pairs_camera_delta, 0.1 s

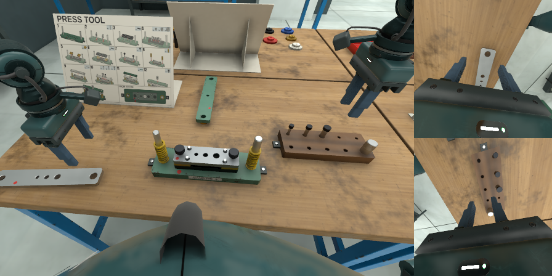R 332 -75 445, 0 67 74, 9 -74 67, 36. L -304 22 462, 0 67 74, -3 74 -67, 72. Base. Head -5 48. Camera 1322, 0 -67 -74

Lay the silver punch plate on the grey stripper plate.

R: position x=+0 y=+0 z=+0 rotation rx=+0.0 ry=+0.0 rz=+0.0 | L: position x=-50 y=+17 z=+6 rotation rx=+0.0 ry=-0.8 rz=-0.6 | base forward=+0 left=+0 turn_left=+0.0
